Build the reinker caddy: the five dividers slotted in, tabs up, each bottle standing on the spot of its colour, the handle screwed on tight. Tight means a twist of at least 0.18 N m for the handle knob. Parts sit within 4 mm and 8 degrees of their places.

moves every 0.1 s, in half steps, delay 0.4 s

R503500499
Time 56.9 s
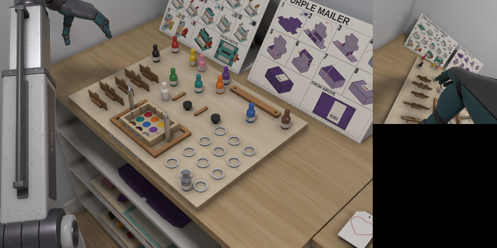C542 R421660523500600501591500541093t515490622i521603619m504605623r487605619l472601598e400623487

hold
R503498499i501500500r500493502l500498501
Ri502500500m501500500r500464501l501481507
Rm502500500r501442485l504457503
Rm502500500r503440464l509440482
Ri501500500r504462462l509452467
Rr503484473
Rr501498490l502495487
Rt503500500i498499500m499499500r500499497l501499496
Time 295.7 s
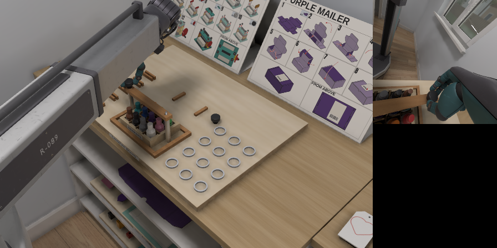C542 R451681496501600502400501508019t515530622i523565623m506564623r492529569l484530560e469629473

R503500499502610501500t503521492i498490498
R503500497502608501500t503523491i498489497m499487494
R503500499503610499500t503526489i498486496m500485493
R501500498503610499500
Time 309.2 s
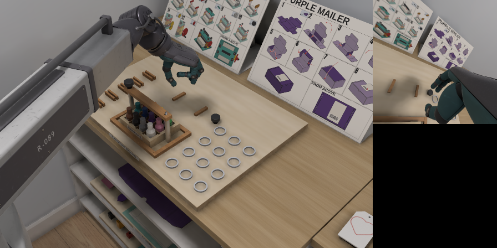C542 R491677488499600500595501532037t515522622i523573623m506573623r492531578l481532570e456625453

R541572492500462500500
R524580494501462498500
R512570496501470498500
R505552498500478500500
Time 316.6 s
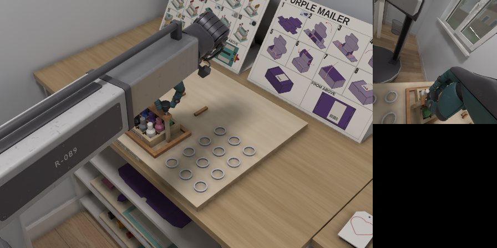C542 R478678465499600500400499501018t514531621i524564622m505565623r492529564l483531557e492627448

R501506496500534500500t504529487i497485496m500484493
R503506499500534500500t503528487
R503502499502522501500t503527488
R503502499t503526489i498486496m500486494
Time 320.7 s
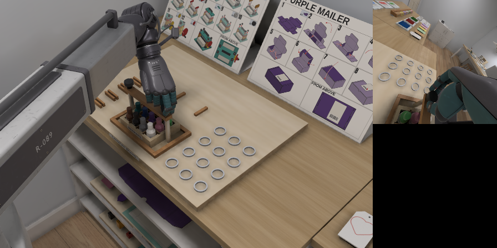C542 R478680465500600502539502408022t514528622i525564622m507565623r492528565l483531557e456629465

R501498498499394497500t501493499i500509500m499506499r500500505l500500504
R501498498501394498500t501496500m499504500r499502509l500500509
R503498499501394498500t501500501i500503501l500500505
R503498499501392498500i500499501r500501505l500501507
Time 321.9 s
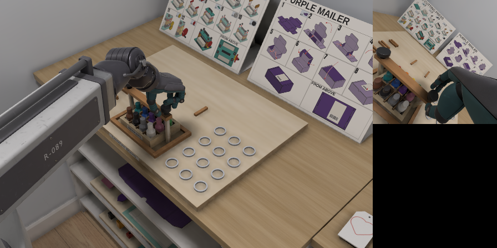C542 R477681465501600501563499577034t515523622i524572623m507572623r491531577l482532568e450629420

R504498501501392503500
R504500501499392502500
R502500501498394499500
R503498499498394499500
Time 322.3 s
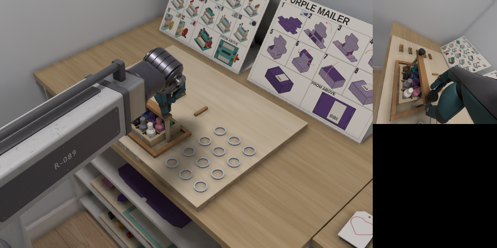C542 R477681465503600501492499600034t515523622i524572623m507572623r491531579l482532570e466629416

R503498499497392501500
R504498500497392501500
R504498501498394499500
R502498501498404499500
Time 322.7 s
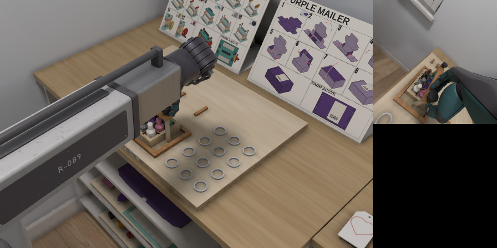C542 R477681465502600502425500566034t515523622i524572623m507572623r491531579l482532570e483629426

R500498500496422500500
R501496498497452501500
R503498499497480501500
hold
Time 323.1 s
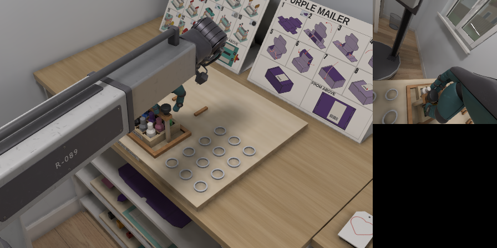C542 R478681466502600503400502496034t515523622i524572623m507572623r491531579l482532570e491629445

hold
R503498499500500500500i500497500
Rt500504500i500493500m499496500
Ri500493500
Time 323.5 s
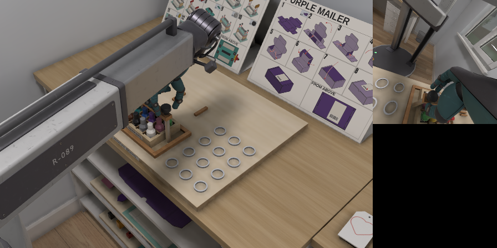C542 R478681465501600502406502467034t515523622i524572623m507572623r491531579l482532570e489629455

Rt500504500i499494499m500496500
Rt500504500m500496500
Rt500504500m500496500
Rt500499500i500499500m500498500
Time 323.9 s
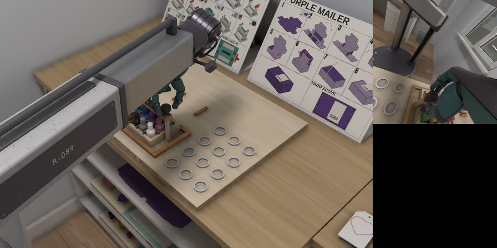C542 R478680465501600502406502467029t515525622i524568623m506570623r491531579l482532570e489629455

Rt501511496i499493499m500496498r500500498l500500499
Rt503526489i498485496m499489495r500499496l501499497
Rt503527489i498484496m499488495l502499496
Rm500488495r500499496l502499496
R500500500500512500500i497484496r500499496l502499496
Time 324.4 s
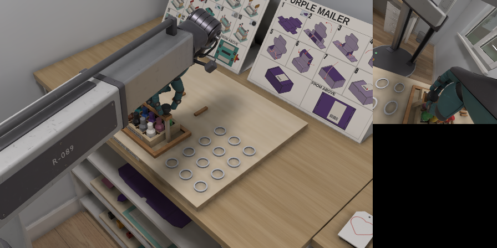C542 R478680465501600502406502467023t515528622i524566623m506566623r491531579l482532570e489629455

R501500498500530500500r500499496l501499496
R501502498502560501500t503526489r500499496l501499496
R503502499501588503500i498485496r500499496l501500496
R503500499503606503500t503524490i498486496m499490496r500499496
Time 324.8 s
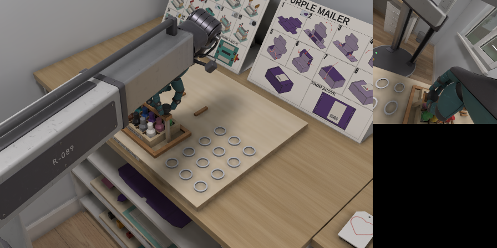C542 R478681465501600502406502467019t516530621i524564623m506565622r492530575l483531566e490629455

R503500499503610503500t503525490m499489496r500499496l500500498
R503500499504612501500t503526489i497484495m499488495r500499496l500500498
R503500499502610501500t504526489r500500496
R503500499502608501500l500501499
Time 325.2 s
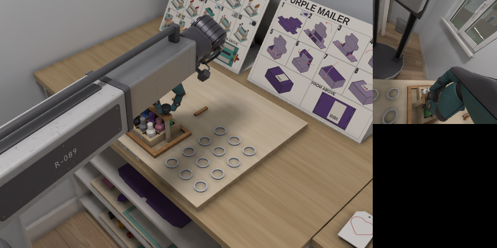C542 R478681465501600502400501507019t515530621i524564623m507565622r492529571l484530561e491629445

R503500499504610501500t504527488m499487495r500500497
R503500499504610501500t504528488i498483495r500500497
R503500499502608501500
R503500499502608501500i497483495
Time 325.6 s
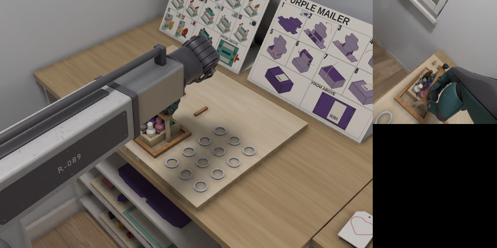C542 R477681465501600501435500576019t515530621i524564623m506565622r492528567l484530558e483629426

R503500499502606501500t504526488r500501498
R503500499502604501500t504525489
R503500499502606501500
R503500499502606501500
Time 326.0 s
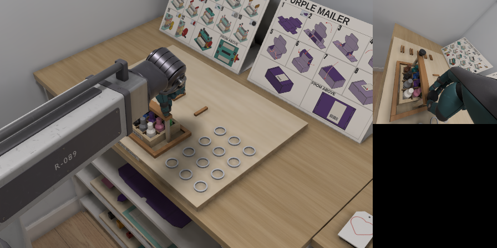C542 R477681465501600501509499600019t515531621i525564623m506565622r492528565l483531557e465629416

R503500497502608501500t504524490i497483495m500488495
R505500498499610502500
R504500500499610502500
R503500499499610502500t502524490
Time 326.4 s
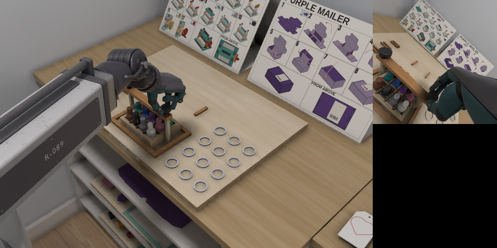C542 R477681466501600502575498566019t515531621i524564623m505565622r492529564l483531557e449629420

R503500497501610503500
R503500497501610503500m500489496
R503500497499608502500
R503500499499600504500
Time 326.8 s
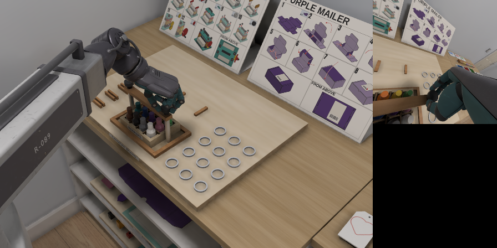C542 R477681466501600502600499493019t516530621i523565623m505564622r492529564l483531557e442629438

R503500499500582504500
R503500497500554504500
R503500497499526502500
Rt501522492i498486497m500492497
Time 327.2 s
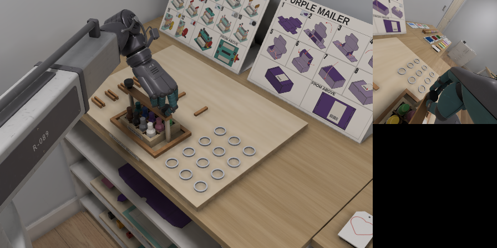C542 R477681466502600503565501424019t516530621i523564623m505564622r492529564l483531557e449629458

R501500498t502524490i498486496m500491496
Rt502523491
R501500498499496502500t501511496i499494498m500496498r500500499
R501500498499492502500t501500500i500501500m500501500r500500499l499500500
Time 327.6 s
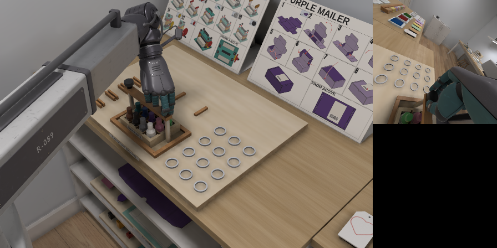C542 R478681466502600502528501404019t515529621i523564623m505564622r492529564l483531557e458629466

R501500498502480501500t500499500r499500500l499500500
R501500498503464499500m500501500r499500500l501500500
R503500499501440498500t499500500i499500500m500501500r500500501l501500500
R503500499499414497500t499499500i500501500m500502500r501500500
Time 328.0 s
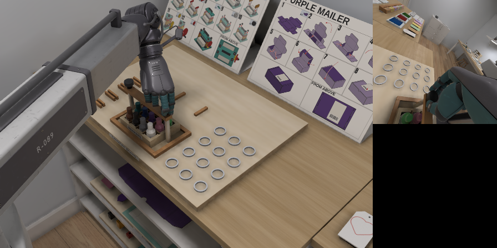C542 R478681466501600501528501404020t515529622i523564623m505564622r493529564l483531557e458629466

R501500498499396497500t499495499i500506499m500505500r500500501l500500502
R501498498499392497500t499495500i500506500m500506501r499501507l500501505
R503498499499390497500t500497500m501504501r499501506l500499507
R503498499501392498500i500502500l500501507
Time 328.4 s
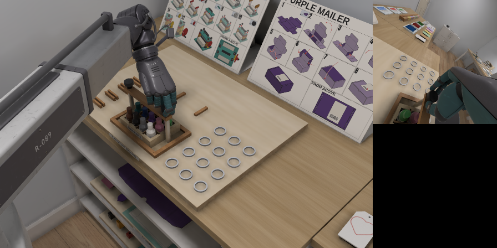C542 R478681465501600502551501414024t516527622i523566623m505566622r492529565l483531556e452629462

R503500499501392498500r500501503l500500504
R503500499501392498500r500501503l500500505
R501500498501390498500r500501503l500500505
R503498499503392499500r500501503
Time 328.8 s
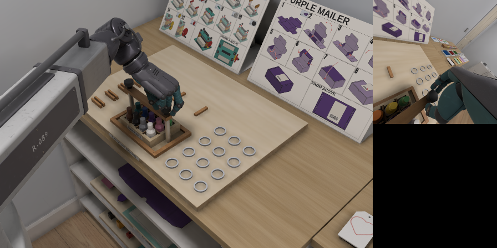C542 R478681465501600501596499474034t515523622i523572623m506571623r492530570l483531561e443629444

R503498499503394499500r500501503
R504498500503396499500l500501502
R504498500503394499500l500501502
R506498500503394499500
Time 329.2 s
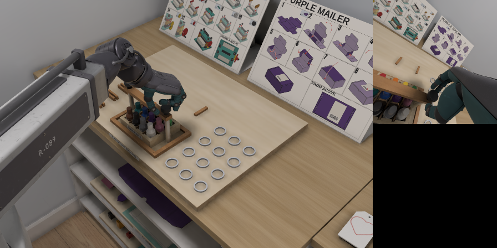C542 R477681465501600500587499550035t515522622i523572623m506572623r492531575l482531567e446629424

R504498500502392501500
R504498501500392500500l500501501
R504498501500392500500
R504498501500390500500
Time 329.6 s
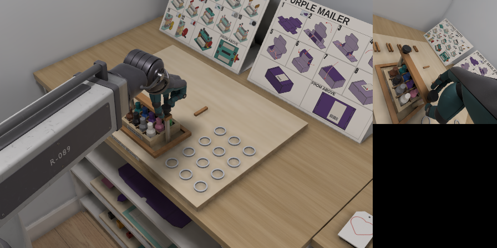C542 R477681465502600501529499596035t515522622i523572623m506572623r492532578l482532569e460629415

R504498500499392502500
R504498500497392501500
R504498501498390499500
R504498501498390499500
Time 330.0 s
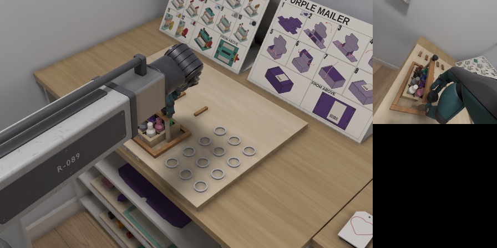C542 R477681465503600502453500588035t515522622i523572623m506572623r492532578l482532570e478629421

R502498501497402501500
R502498501497418501500
R503500499498442499500
R503500499498472499500
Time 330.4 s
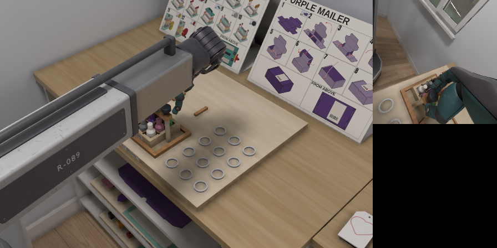C542 R477681465502600503404501529035t515522622i523572623m506572623r492532578l482532570e490629439

hold
hold
Rt500503500i500498500m500496499
Rt500505500i500495500m500494499
